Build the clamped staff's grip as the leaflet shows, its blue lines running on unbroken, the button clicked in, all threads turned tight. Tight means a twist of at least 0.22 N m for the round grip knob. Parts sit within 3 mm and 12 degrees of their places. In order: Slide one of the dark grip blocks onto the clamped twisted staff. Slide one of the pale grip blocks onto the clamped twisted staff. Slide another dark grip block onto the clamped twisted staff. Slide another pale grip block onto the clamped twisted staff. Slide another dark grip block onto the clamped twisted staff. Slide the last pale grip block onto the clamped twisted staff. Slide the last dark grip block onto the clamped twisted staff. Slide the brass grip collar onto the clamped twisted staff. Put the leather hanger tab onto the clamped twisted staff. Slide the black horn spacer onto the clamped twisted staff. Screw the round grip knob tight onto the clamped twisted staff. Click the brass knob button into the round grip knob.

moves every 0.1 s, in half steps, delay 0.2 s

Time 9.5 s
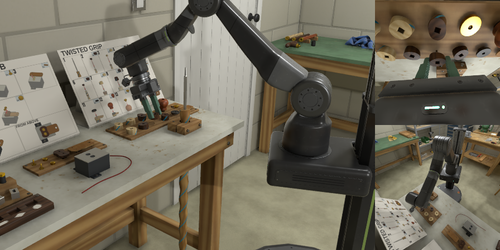C522 R474640614535591478554500584037e518533587

R529394494499498498500
R529394494
R527394495
R529396494
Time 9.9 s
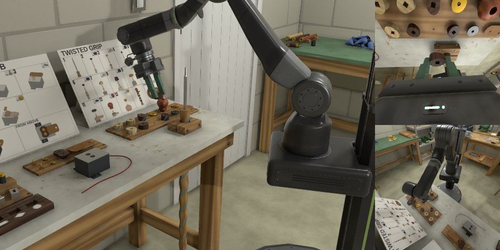C522 R479619613535591478553500585037e528522583

R534402490500498500500
R543414489
R561444485
R576474483
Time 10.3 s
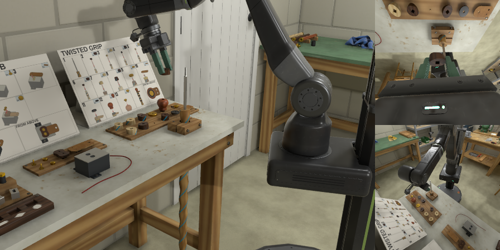C522 R485597611535591478553500585037e540512580

R566492484499498498500
R546498490
R523502495
hold
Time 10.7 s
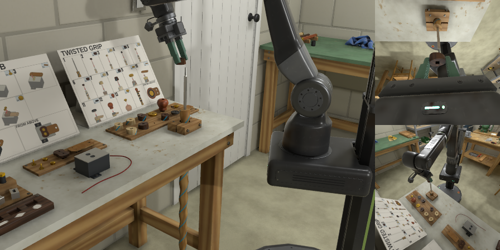C522 R499589608536591478552500585037e552504576

R502498499
hold
R502500499
R503508498
R503518498
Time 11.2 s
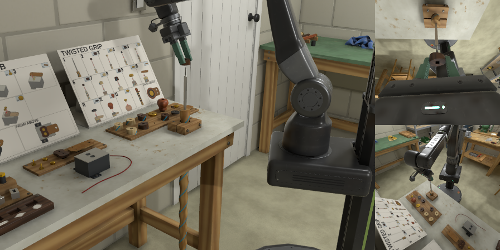C522 R501589608536591478552500586037e554503575

R502526496
R502530499
R502532499
R502534499
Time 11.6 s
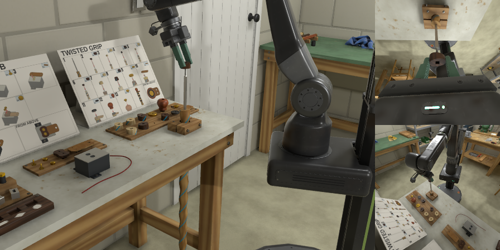C522 R502593607537590478552500586037e553504575

R502536499
R502538499
R502556499
R502572499
